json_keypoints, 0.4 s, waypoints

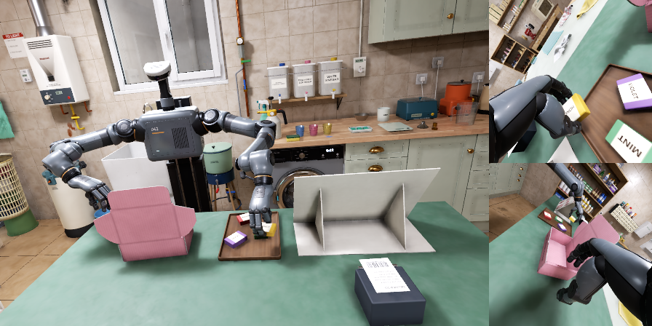R 541 -192 170, 7 15 -99, 34 92 17, 60, tips 17 8 123, 27 85 125, 6 85 125, -16 85 121. L 687 384 95, 6 16 -98, -92 40 2, 45, tips 16 -18 123, 27 -80 125, 6 -79 124, -14 -42 57. Base. Camera 1459 337 614, -94 1 -35, 5 99 -10
{"right": {"points": [533.0, -210.7, 288.5, 527.4, -229.1, 163.4, 555.0, -155.3, 176.9], "thumb": [16.9, 8.3, 123.3], "index": [27.0, 84.6, 124.8], "middle": [5.6, 85.0, 124.8], "ring": [-16.0, 84.6, 121.2]}, "left": {"points": [680.3, 364.1, 213.4, 657.5, 396.9, 95.7, 716.7, 370.9, 94.8], "thumb": [16.3, -18.4, 123.3], "index": [26.6, -80.1, 124.7], "middle": [5.6, -79.0, 124.4], "ring": [-13.5, -42.3, 56.7]}, "base": [0.0, 0.0, 0.000]}

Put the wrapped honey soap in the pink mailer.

{"right": {"points": [533.2, -210.4, 288.4, 527.6, -229.2, 163.4, 555.1, -155.0, 176.8], "thumb": [17.0, 8.1, 123.3], "index": [27.4, 84.4, 124.7], "middle": [5.6, 85.5, 124.8], "ring": [-16.4, 84.8, 121.2]}, "left": {"points": [610.7, 261.8, 237.2, 608.2, 295.1, 119.3, 641.7, 257.9, 118.7], "thumb": [18.3, -37.8, 119.3], "index": [25.9, -70.5, 123.8], "middle": [5.6, -66.9, 121.5], "ring": [-13.3, -41.5, 57.1]}, "base": [0.0, 0.0, 0.001]}
